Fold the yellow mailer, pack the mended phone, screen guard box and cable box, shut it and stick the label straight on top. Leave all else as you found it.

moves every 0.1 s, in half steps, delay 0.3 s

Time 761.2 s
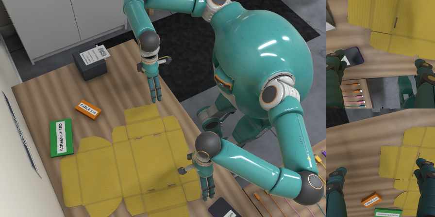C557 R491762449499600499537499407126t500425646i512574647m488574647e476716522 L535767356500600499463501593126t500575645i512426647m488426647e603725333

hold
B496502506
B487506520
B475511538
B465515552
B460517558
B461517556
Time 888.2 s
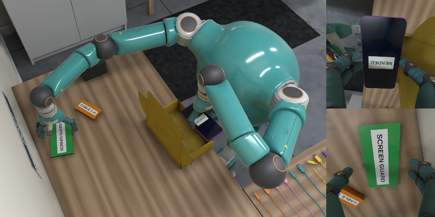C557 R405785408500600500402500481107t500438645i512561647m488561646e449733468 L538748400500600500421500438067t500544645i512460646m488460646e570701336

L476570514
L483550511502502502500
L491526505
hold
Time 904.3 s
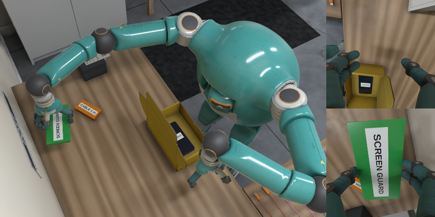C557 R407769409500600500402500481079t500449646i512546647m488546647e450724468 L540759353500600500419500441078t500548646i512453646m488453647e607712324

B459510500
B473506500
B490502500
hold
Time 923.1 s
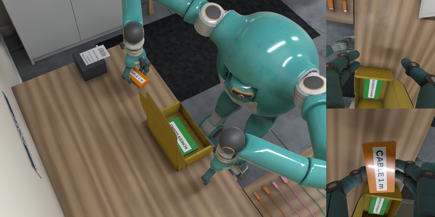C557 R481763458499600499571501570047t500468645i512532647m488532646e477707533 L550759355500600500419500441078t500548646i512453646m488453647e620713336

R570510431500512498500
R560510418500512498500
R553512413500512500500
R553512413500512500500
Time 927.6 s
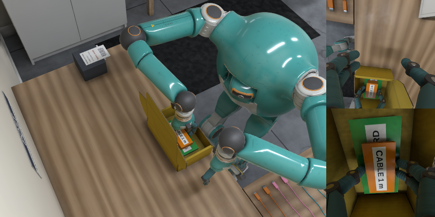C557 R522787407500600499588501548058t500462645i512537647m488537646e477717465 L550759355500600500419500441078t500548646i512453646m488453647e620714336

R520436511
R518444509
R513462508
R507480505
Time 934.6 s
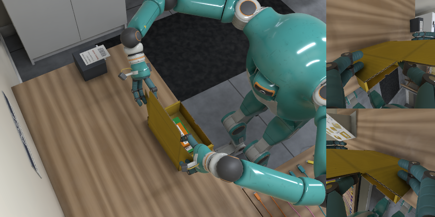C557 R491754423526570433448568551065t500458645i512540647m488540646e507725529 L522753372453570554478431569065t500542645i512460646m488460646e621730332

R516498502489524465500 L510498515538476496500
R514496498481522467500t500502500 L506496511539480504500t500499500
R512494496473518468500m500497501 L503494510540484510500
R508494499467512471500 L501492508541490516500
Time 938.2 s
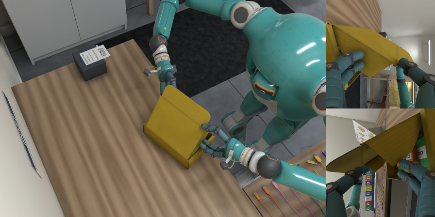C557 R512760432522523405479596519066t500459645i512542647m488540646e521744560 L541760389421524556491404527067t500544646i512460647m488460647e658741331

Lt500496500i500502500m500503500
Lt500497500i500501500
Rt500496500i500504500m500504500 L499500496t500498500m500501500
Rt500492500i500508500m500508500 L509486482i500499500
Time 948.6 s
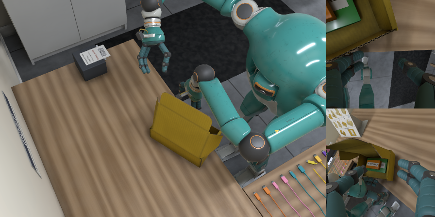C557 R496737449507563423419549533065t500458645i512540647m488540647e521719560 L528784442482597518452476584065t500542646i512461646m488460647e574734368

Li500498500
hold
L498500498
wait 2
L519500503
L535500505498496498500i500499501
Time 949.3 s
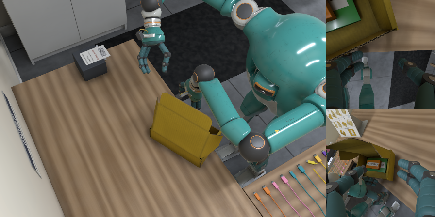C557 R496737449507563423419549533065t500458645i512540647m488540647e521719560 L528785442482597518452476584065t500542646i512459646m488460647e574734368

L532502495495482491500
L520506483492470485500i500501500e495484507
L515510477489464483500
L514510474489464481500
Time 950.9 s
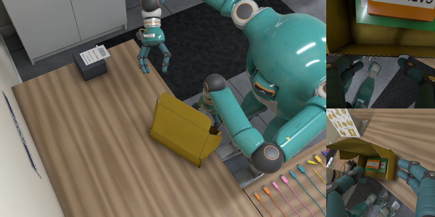C557 R496738449507563423419549533065t500458645i512540647m488540647e521719560 L547787422500600500419500558065t500542646i512459646m488460647e582731358

L498500474500524500500
L498500474500522500500
L496500472500522500500
L496500472500524500500
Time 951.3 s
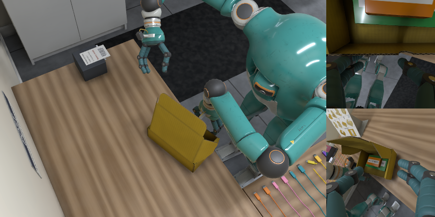C557 R496737449507563423419549533065t500458645i512540647m488540647e521719560 L547786416500600500430500572065t500542646i512459646m488460647e585730354

L496500472500522500500
L496500476500520500500
L498500486500514500500
hold
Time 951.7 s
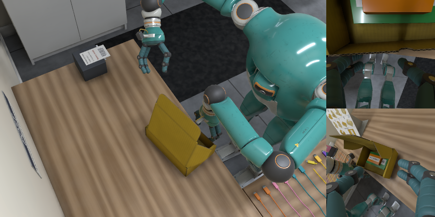C557 R496737449507563423419549533065t500458645i512540647m488540647e521719560 L546786410500600500444500583065t500542646i512459646m488460647e589730351

hold
hold
R495510491503502495500 L511484508i500501501
R489518481505504491500 L524464514500502502500
R494512485503504493500 L540446508506506513500
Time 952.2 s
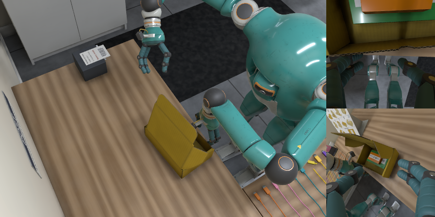C557 R496737449507563423419549533065t500458645i512540647m488540647e521719560 L546786408500600500451500587065t500542646i512459646m488460647e591730349

L547436493512512524500i500500499
R502500500 L529436463515516532500
L502440437517518534500
L484444425515518532500i500499500e614482452
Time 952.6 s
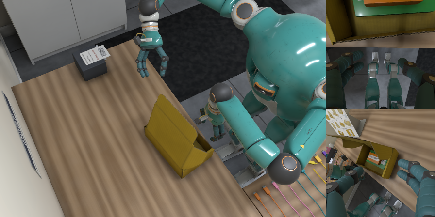C557 R495740446508565424422551536065t500458645i512540647m488540647e518721557 L551779410495600502453496588065t500542646i512460647m488460647e593727347

L477444427515516530500e610482463
L473444427515516530500
L473446427515516530500
L475446427515516532500
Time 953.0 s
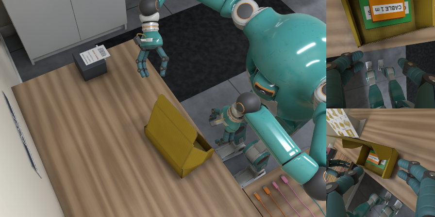C557 R495740446507565424422551536065t500458645i512540647m488540647e518721557 L553767400475596514466478591065t500542646i512460646m488460647e616722334

L475446427515516532500
L475446427515516530500
L473448431513516530500
L479460443510512525500
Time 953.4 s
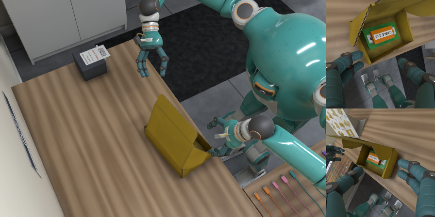C557 R495740446507565424422551536065t500458645i512540647m488540647e518721557 L546753383454583530487460591065t500542646i512459646m488460647e636721330

L485472458507508517500
L493484479503504510500
L497496496503502504500
hold
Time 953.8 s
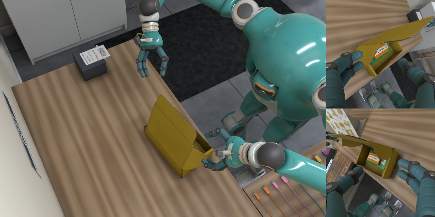C557 R495740446507565424422551536065t500458645i512540647m488540647e518721557 L541742368441569543506451587065t500542646i512459646m488460647e645721330

hold
L500500500
hold
B501498504
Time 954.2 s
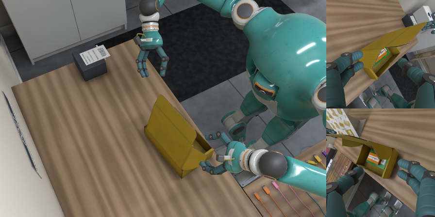C557 R495740446507565424422551536065t500458645i512540647m488540647e518721557 L540740366439565546510449585065t500542646i512459646m488460647e646722329

B503491513
R498500500 B507483525
B509476535
B510474539
B510476537
B507481528
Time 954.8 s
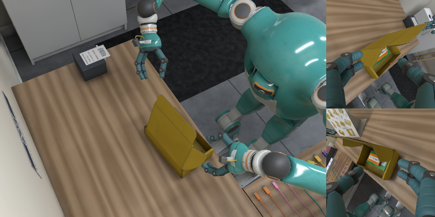C557 R494740443510565425420551533065t500458645i512540647m488540647e512721555 L542739364437565544507449586065t500542646i512459646m488460647e648722333

B504489516
hold
hold
hold
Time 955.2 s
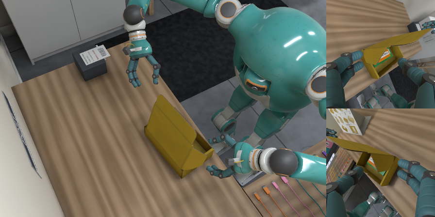C557 R488740435519565426418551524065t500458645i512540647m488540647e495721548 L544740362433565536497449586065t500542646i512459646m488460647e654722342

hold
hold
hold
hold
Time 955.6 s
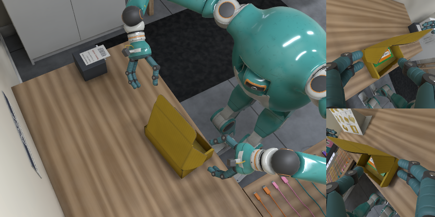C557 R488740434519565426417551523065t500458645i512540647m488540647e494721548 L545740362433565536497449586065t500542646i512459646m488460647e655722343

R505514483 L487516508
R511530466 L470532517
R513542455 L458542519
R515544451 L457546521
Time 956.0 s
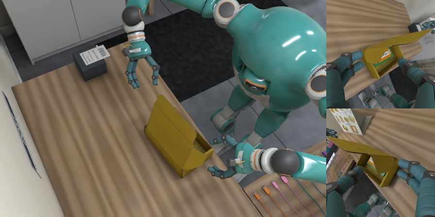C557 R488740434519565426417551524065t500458645i512540647m488540647e494721548 L545740362433565536497449586065t500542646i512459646m488460647e655722342

R516546449500502500500 L457548523
R515544453502504498500 L461544522504496499500
R512530472504512485500 L478530516515488492500
R509516493506522473500 L497514509526478486500
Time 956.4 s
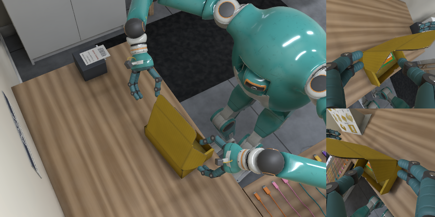C557 R490748425519565426417551523065t500458645i512540647m488540647e491726540 L537748366433565536497449586065t500542646i512459646m488460647e648728341

R507508505507526467500 L507506507532474485500
R507506507507526465500 L509506507532476485500
R509504505504524463500 L507504507534478487500
R510504502502522463500 L505504507537478488500
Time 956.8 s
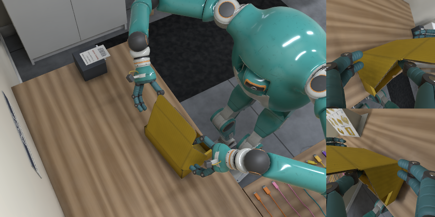C557 R493755419520565426423557530065t500458645i512540647m488540647e489730535 L531755369434565537489443581065t500542646i512459646m488460647e643731341

R510502502496520462500 L503502510538480494500
R510500500490516461500 L504500512541484502500
R510498498484512462500 L502498510542488508500
R510494497478508463500 L499494508540492512500e523534505
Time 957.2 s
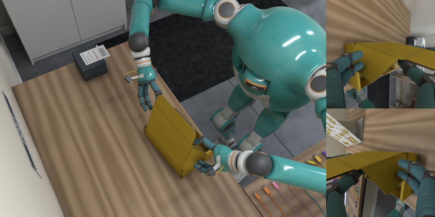C557 R495756420523562425449573545065t500458645i512540647m488540647e490731537 L533756371433562541469426560065t500542646i512459646m488460647e645732341

R506492497472502466500 L499492504539498518500e513546506
R498492498469498468500 L498490498538504524500
R494492499465494471500 L499492494535508527500
R492490503464490475500 L502492490533510529500
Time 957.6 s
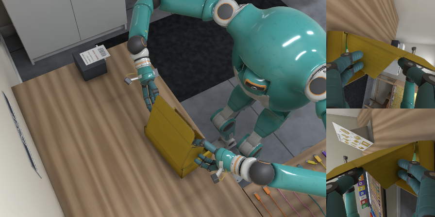C557 R498755419532544416480590539065t500458645i512540647m488541647e491736542 L533755374426544551466410528066t500542646i512459646m488459647e650737342

R491492505466488479500 L504492489529510528500m500502500
R491494507469490483500m500498500 L505494491524508525500
R497496505480494489500e515540490 L503496495515506516500
Lm500502500
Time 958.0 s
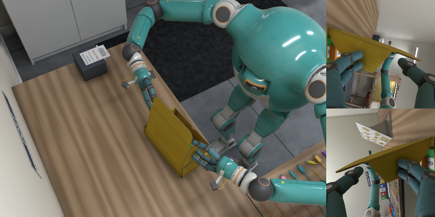C557 R497752420542514410500599515065t500458645i512540647m488541647e495755543 L533752373424514563485401504066t500542646i512459646m488458647e651754345

Lm500502500
Rm500498500
L498500500
hold
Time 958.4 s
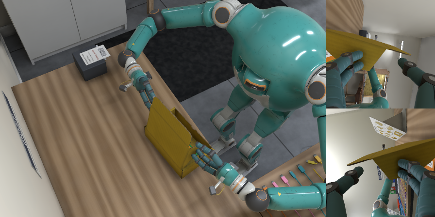C557 R495751421547497412508600501065t500458645i512540647m488541646e498764540 L534751371426497567497400493066t500542646i512459646m488459647e649764348

R498498500497498494500 L500500498506502501500
R492498503493492483500 L499498496518508501500
R486500502500492474500 L495498493525510494500
R487500496513494468500 L489500492527508480500
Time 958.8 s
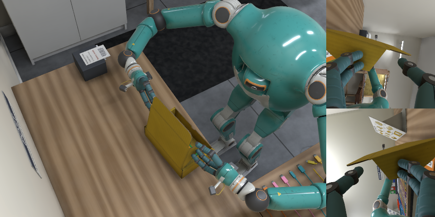C557 R496751421547497412508600501065t500458645i512540647m488540646e498764540 L534751371426497567497400493065t500542646i512459646m488460646e649764348

R491500491526498472500 L487500496521502468500
R496500486537502480500 L486500500510498460500
R502498486540506496500 L487498508496496460500
R508498487538508512500m500500501 L488496512478494465500
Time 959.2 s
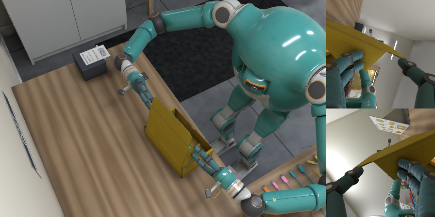C557 R493751421550490414525597504065t500458645i512540647m488540646e498766537 L533751370429491570490403477065t500542646i512459646m488460646e645766349

R510498488536506521500 L490496516471492472500m500500501
R510498488530506522500 L490498514472492476500
R507498491521506515500 L493500509479496483500
R502500498509502507500 Lm500499500
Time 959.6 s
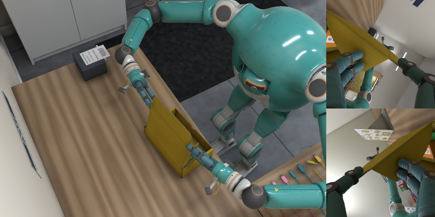C557 R494751418546516413528590532064t500458645i512540647m488539647e493751539 L530751371427517567462410481065t500542646i512459646m488461646e645752344

R500500500502500502500
hold
Rm500500499
hold
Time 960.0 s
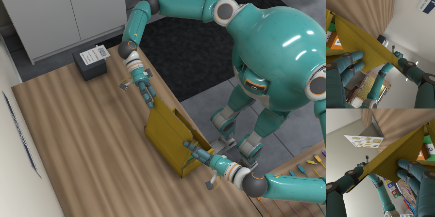C557 R495751416542531415522588543065t500458645i512540647m488540647e490740538 L529751373428531562453412490065t500542646i512459646m488460647e644741342

hold
R502500500
hold
hold
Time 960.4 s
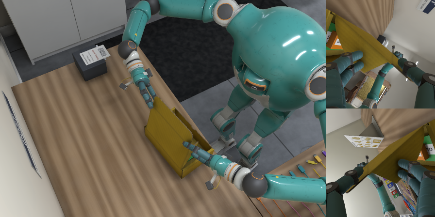C557 R495751416541531415521588543065t500458645i512540647m488541647e490740538 L529751373428531562453412490065t500542646i512459646m488460647e645741342

R502500498
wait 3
R511502506496500515500m500499500 L508504511487500506500
R524508512492500528500 L517508520474500514500
R531514519485500533500m500499501 L526512526471500525500
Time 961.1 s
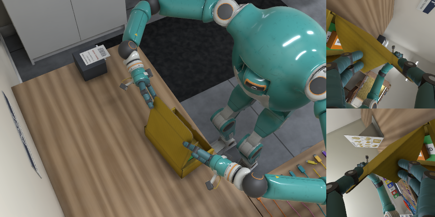C557 R495751416541531415521588543065t500458645i512540647m488541646e490740538 L529751373428531562453412490065t500542646i512459646m488459647e645741342

R534520525477500536500 L533520527472500531500
R535528527475500536500 L535526527473500533500
R534530525475498534500 L532530525473500535500m500500499
R532534523473498535500 L530534524473500536500
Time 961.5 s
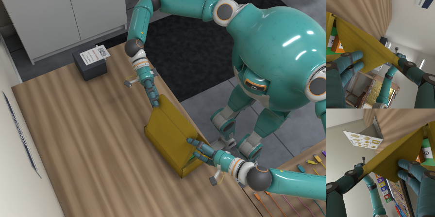C557 R499753419536533413506593537065t500458645i512540647m488540646e492739543 L532753376425533557463407504065t500542646i512459646m488459647e650740342

R529538520473498535500 L528536522473500535500
R525536516476498530500t500501500 L523534519476500530500m500501500
R520532513482500525500 L516528514482500525500
R511520506490500514500 L507518507490500516500
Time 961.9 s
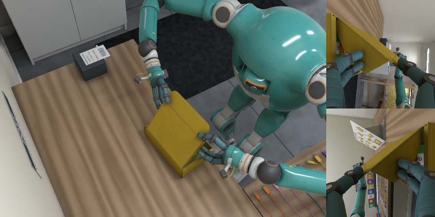C557 R506759424529524407479596519065t500458645i512540647m488540647e497744553 L540759382418524551487404525066t500542646i512459646m488459646e662747345

Rm500500499 Lm500502501
Rt500502500 L500500500500500500500
R500500498500500500500 L500500500m500502501
L498500500500500500500
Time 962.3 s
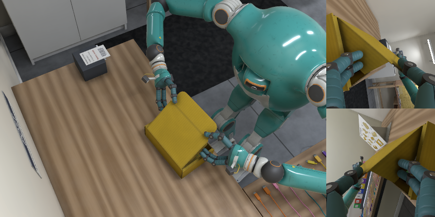C557 R510765427525517405462592506066t500458645i512540647m488540647e502754557 L543765385414516549504408538066t500542646i512459646m488458646e667758350

Rt500497500i500505500m500504500 L500498498m500502500e501490496
Rt500493500i500508500m500508500 L510486486m500502500e510486498
R502502500t500492500i500507500m500509500 L519470477499500496500e520476499
Rt500493500m500508500 L508456489493504479500e495422479
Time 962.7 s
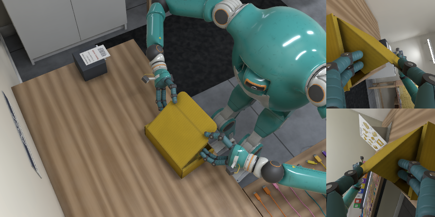C557 R510765427525516405462592506066t500458645i512540647m488541646e502755557 L543765385414516549504408538066t500542646i512459646m488459647e667758350

Rm500505500 L493446507486510462500e462388465
Rt500497500 L482444515485510454500m500499500e439406469
L478450517484510452500e417448474
Rt500500501m500500501 L477452520483508452500e391480478
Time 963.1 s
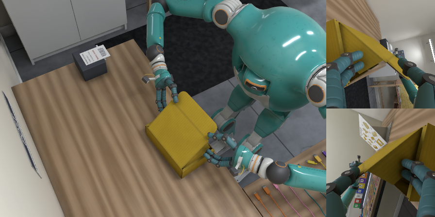C557 R511765427525517405462592506081t500450645i512547647m488549646e502755557 L546759382416523549499409540065t500542646i512459646m488460647e669748347

Rt500501500m500499501 L475448522482508450500e368484486
Rt500504500i500499500m500498501 L471446525482510448500e356464496
Rt500510500i500495500m500493500 L470446529482510446500
Rt500516500i500490500m500488500 L471446533479510445500
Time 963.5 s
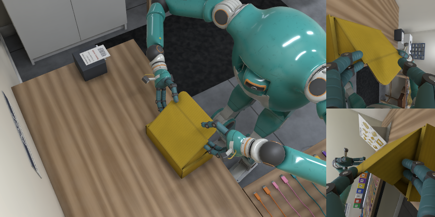C557 R511765427525517405462592506086t500447646i512548647m488552646e502755557 L542749386434556550471420552066t500542646i512459646m488459647e651735342

Rt500521498i500486499m500484499 L470454543481510452500
R500500500t500513499i500492500m500489500 L468474556484508464500
Rt500510498i500492499m500489499 L466498568493504481500
Rt500507499i500493499m500491499 L467516574497500494500
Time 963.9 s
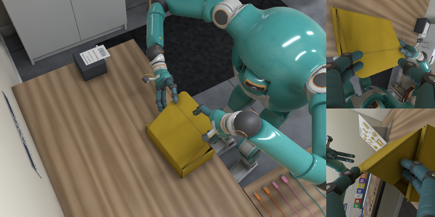C557 R511765427525517405462592506079t500452646i512545647m488550647e502755557 L537739390461580545450440562066t500542646i512459646m488459647e618724344

Rt500505500i500495500m500494500 L476526568
R498498502m500496500 L487530561
R488486514 L497530549
R473474524 L508532537
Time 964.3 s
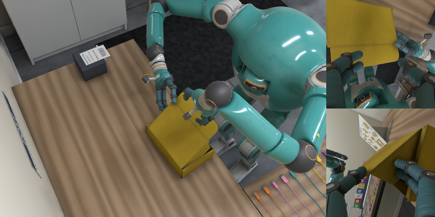C557 R511765427525517405462592506052t500465645i512532646m488537646e502754557 L529736405482590539441458569066t500542646i512459646m488459647e599717353

R448470520511494504500 L514532526
R424472506526486508500t500495500i500505500m500502500 L519532519e503528495
R414484483534482509500t500486500i500514500m500511500 L518530513
R418500466538482510500t500483500i500517500m500515500 L516530512
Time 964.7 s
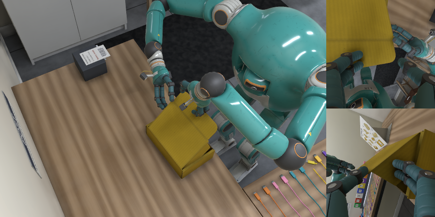C557 R508762430525517405462592506047t500468645i512530646m488534646e503754560 L528743416482590539441458569066t500542646i512459646m488459647e595720355

R421506458540480512500 L516528510
R420506456542480512500m500507500 L514526510
R418506454542480512500i500503500 L514530510502500500500
R433510448538478512500 L511532508
